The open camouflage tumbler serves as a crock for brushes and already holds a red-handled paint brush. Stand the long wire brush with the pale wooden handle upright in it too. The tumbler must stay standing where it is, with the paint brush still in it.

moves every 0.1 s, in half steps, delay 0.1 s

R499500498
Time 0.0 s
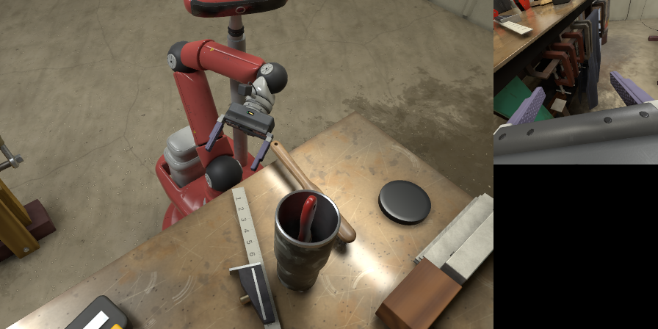C552 R487687398455535418411494546110e450692501

R499496498
R499484498e500484500
R501468497e500466500
R501452497e502454499
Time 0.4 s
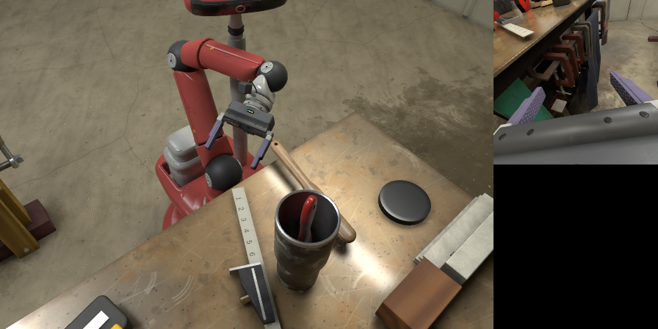C552 R486685398455535417411494546110e450691501

R501446497e501454497
R499452498e502456499
R498456496e500456500
R498456496e500456500
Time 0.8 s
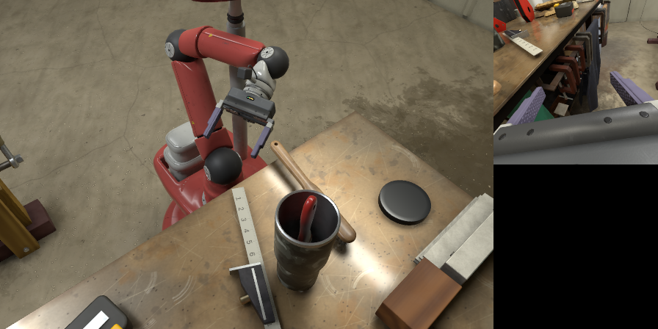C552 R487675398455535418411494546110e450681501

R499456498e500456500
R499458498e500456500
R501460497e501456502
R501468497e499458503
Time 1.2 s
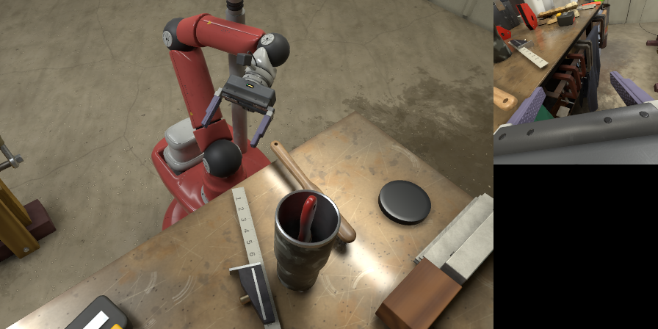C552 R486665398455535418411494546110e450672501

R501484497e499474503
hold
R499500498
hold
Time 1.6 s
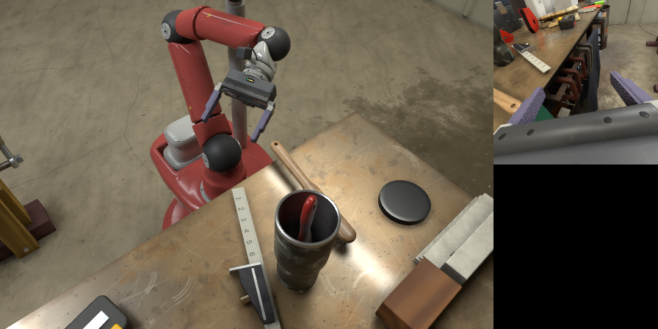C552 R487662398455535417411495546110e450666501

hold
R518492483508494502470
R541482466518488504500
R561474450525482504500
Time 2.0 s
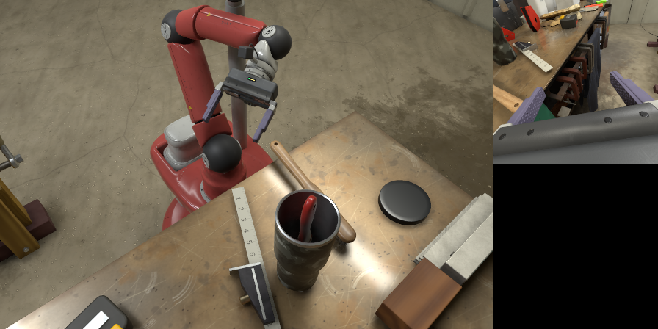C552 R489661397457537418410492543103e450665500

R571470442529478507500
R576472435532476508500
R578476434533476507500
R579480436533478507500
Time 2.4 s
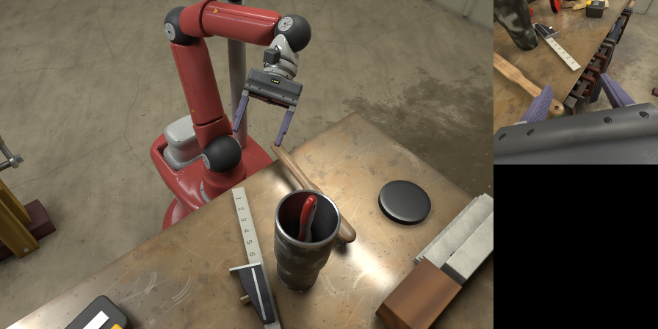C552 R504656385467553422406480526080e456654483

R576480440532476508500
R573484441531476506500
R568486444531476506500
R564492446530476509500
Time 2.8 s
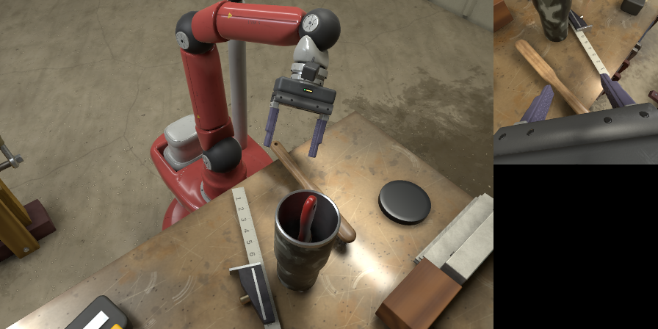C552 R519652373477569431404472505080e467645464

R560498446530474509500
R552502449531474506500
R544504451531476506500
R532498459531476506500
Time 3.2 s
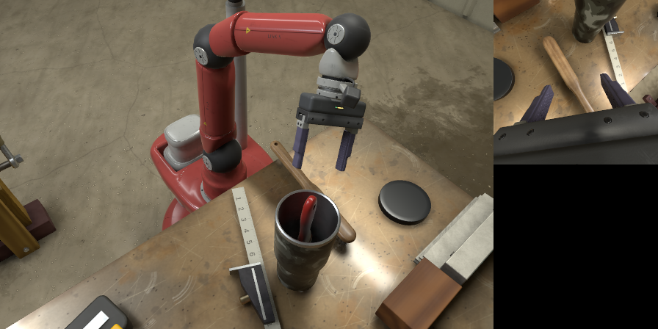C552 R531652362484582445407468481080e479643446

R522490465530476509500
R511482474525478509500
R503482480522482511500e540518428
R500484488516488509500e522518433
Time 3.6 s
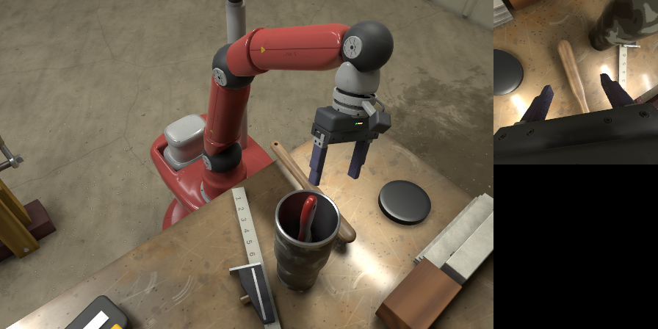C552 R536650355486590459414469460080e490645431

R495490491512492505500e506514440
R494492497e497508465
Re497504486
hold
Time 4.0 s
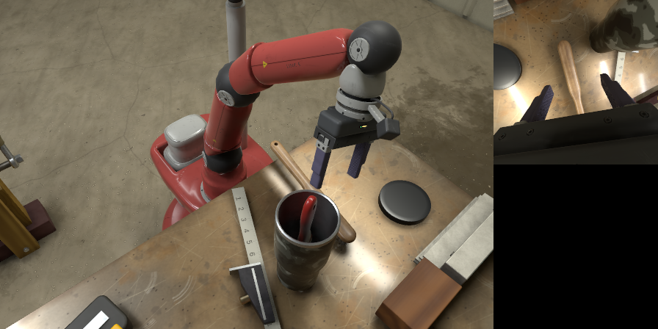C552 R536648354485593465417469453080e492647419

R498500501
hold
R499502498500500500478
R504518486
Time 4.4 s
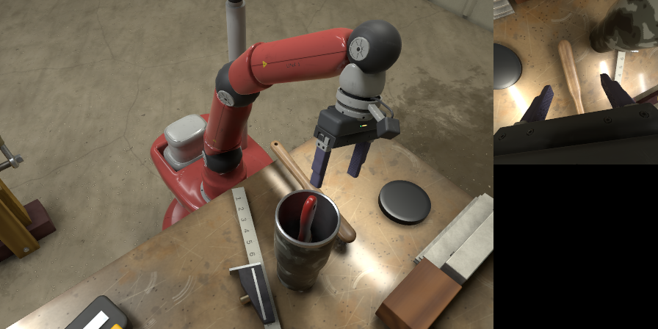C552 R536648354485593465417469453078e492647419

R510538472500500500486
R509558463
R506570462500498500500
R499568469
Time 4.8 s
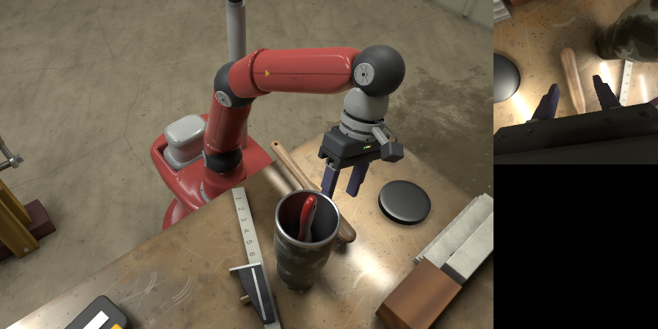C552 R538657348484593465417469453056e491647418

R495556478
R493538488
R496524493501500497500
R496510497
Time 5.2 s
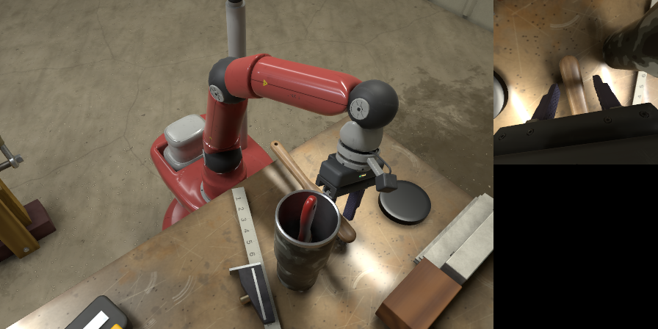C552 R537668344485593465418469453056e489646421

hold
hold
R498498501500500500460
R498498501500500500460
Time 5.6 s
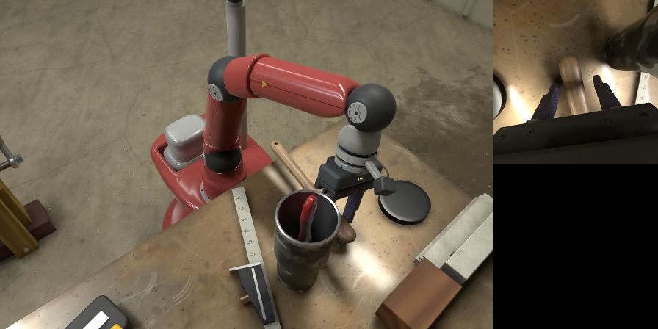C552 R537669344485593465417469453056e488646421

R498498501500500500460
R497498499500500500463
R497500499
hold
hold
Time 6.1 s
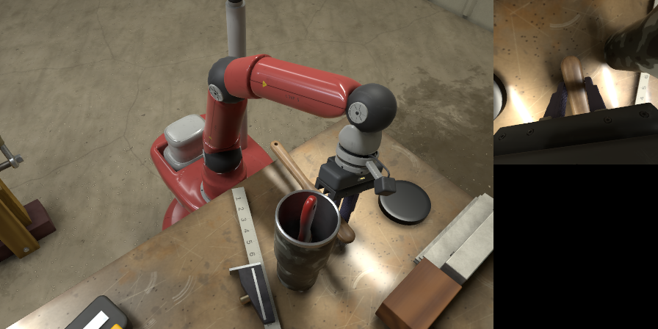C552 R537669344485593465417469453030e488646421

hold
R496474500492502498500
R493446499483504494500
R490412499474506489500
R489394497466506489500
R488390495464506488500
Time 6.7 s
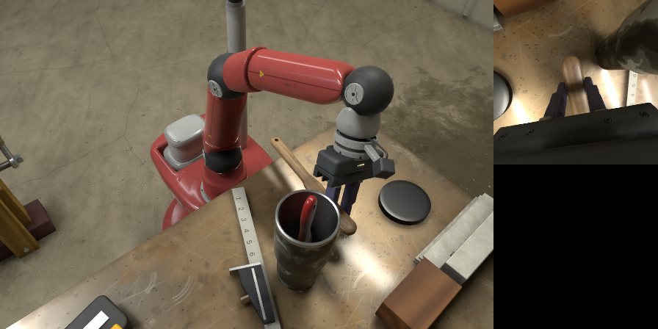C552 R537659343488589456415468458030e488645424

R485392494463506486500
R482398492464508485500
R481400490464508485500
R480404488463506486500
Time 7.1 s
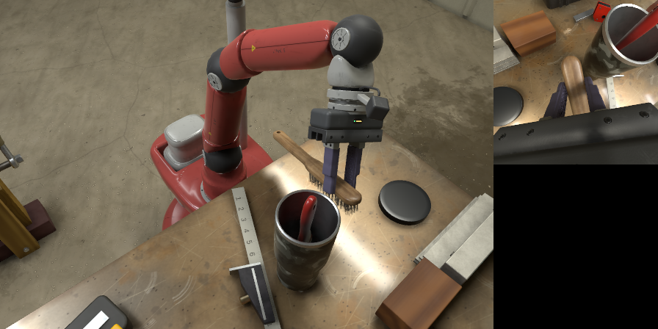C552 R534637342493576435410467471030e487645428

R476408486463506486500
R471408484463508486500
R470410482464508485500
R471410480464508485500
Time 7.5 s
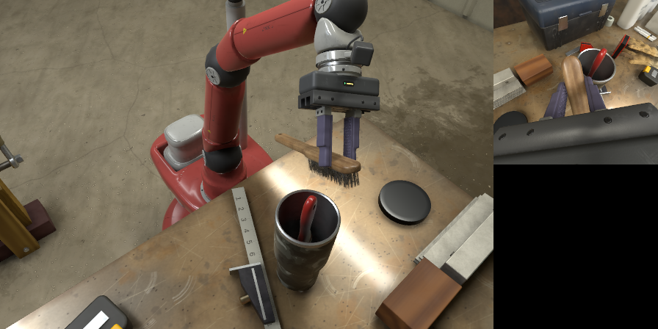C552 R530618339496557418406470484030e486644431

R469412481463508486500
R466412480463508486500
R464412484463506486500
R464414481463506486500
